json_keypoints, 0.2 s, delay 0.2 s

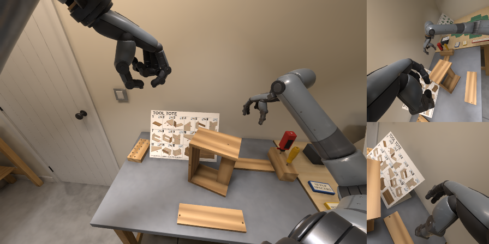R 451 -585 352, 0 0 -100, 99 -14 0, 70, tips 17 3 124, 28 90 125, 6 90 125, -13 40 66. L 423 -115 582, 0 0 -100, -17 98 0, 5, tips 17 -32 107, 25 -61 109, 6 -44 74, -13 -40 66. Base. Head -29 34. Camera 128 -43 688, 73 -40 -56, -48 -88 0
{"right": {"points": [450.6, -585.0, 471.8, 405.8, -578.8, 351.7, 495.3, -591.5, 351.8], "thumb": [16.7, 3.2, 123.7], "index": [27.5, 90.0, 124.7], "middle": [5.6, 90.1, 124.6], "ring": [-13.1, 40.1, 66.2]}, "left": {"points": [423.6, -114.7, 701.5, 421.3, -102.8, 581.5, 425.6, -126.9, 581.6], "thumb": [17.4, -31.6, 107.1], "index": [25.2, -61.0, 109.4], "middle": [5.6, -44.2, 74.5], "ring": [-13.1, -40.0, 66.3]}, "base": [0.0, 0.0, 0.000], "head": [-0.501, 0.592]}

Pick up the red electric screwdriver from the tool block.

{"right": {"points": [420.6, -676.7, 462.2, 377.0, -663.2, 342.4, 463.1, -691.4, 342.1], "thumb": [16.8, 3.2, 123.1], "index": [27.5, 90.4, 124.7], "middle": [5.6, 90.9, 124.6], "ring": [-13.0, 40.2, 66.7]}, "left": {"points": [423.7, -114.7, 701.5, 421.5, -102.7, 581.5, 425.8, -126.9, 581.5], "thumb": [17.4, -31.5, 107.1], "index": [25.7, -60.9, 109.4], "middle": [5.6, -44.3, 74.6], "ring": [-13.3, -40.0, 66.4]}, "base": [0.0, 0.0, -0.001]}
